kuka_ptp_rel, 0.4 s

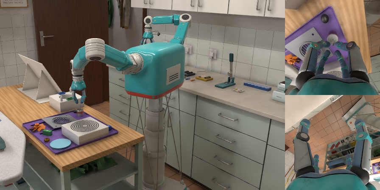R joints -1 126 15 113 -52 86 117, 326 -420 288, 0 0 -100, 0 100 0, 126, tips 0 -73 123, 72 0 123, 0 72 123, -72 0 123. L joints 48 119 -64 136 -81 62 -59, 256 457 101, 0 0 -100, 0 -100 0, 22, tips 0 18 123, 18 0 123, 0 -18 123, -18 0 123. Torso joints 454. Base. Camera -955 1676 710, 51 -80 -32, -84 -54 1

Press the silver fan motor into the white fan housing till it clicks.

R: PTP_REL {A1 0.08, A2 -0.08, A3 -0.05, A4 0.02, A5 -0.05, A6 0.04, A7 0.01}
L: PTP_REL {A1 -4.07, A2 -4.64, A3 -2.55, A4 -0.46, A5 -7.79, A6 -3.92, A7 4.34}
L: GRIP(22.3)
